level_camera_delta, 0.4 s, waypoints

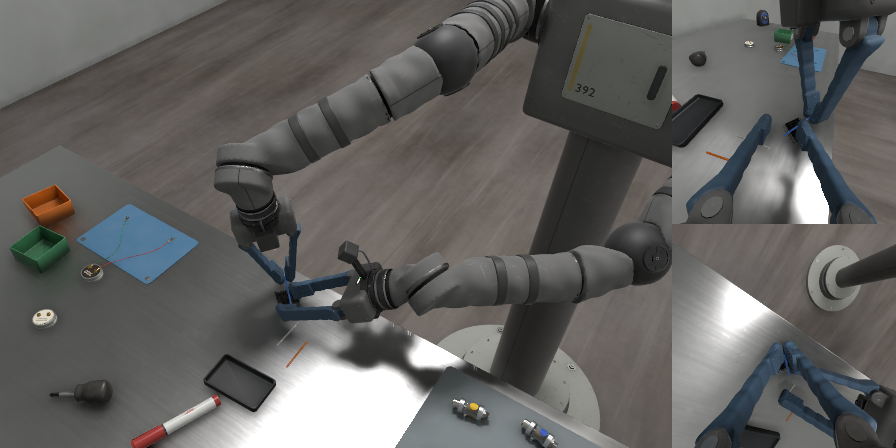R -75 791 737, 19 98 9, 96 -21 18, 1. L -56 797 677, -85 47 25, 33 8 94, 40. Camera 826, 1 67 74, 100 -2 0

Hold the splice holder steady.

R500510502500497500499 L499504500500500500500
